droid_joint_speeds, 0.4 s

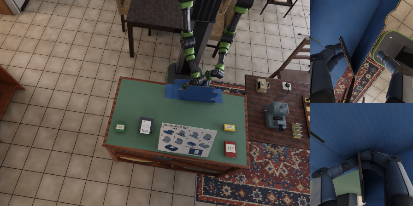R joints -26 24 40 -33 -85 -23, 550 -88 3, 32 -5 -95, 42 90 9, 0, tips 0 -12 123, 12 2 127, -12 1 128. L joints -10 -1 82 31 -104 28, 410 79 46, 18 -23 -96, -91 -40 -8, 77, tips 0 47 146, 12 -48 147, -12 -46 147. Torso joints 789. Base. Camera 1498 -375 1797, -43 1 -90, -9 99 5

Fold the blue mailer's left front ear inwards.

[0.00, 0.00, 0.00, 0.00, 0.00, 0.00, 1.00, 0.000, 0.000, 0.000, 0.000, 0.000, 0.000, 0.000, 0.000, 0.000, -0.09, -0.05, 0.03, 0.01, 0.05, 0.04, 0.40, 0.000, 0.000, 0.000, 0.000, 0.003, 0.000, 0.000, 0.000, 0.000, 0.000, 0.000, 0.000, 0.000]
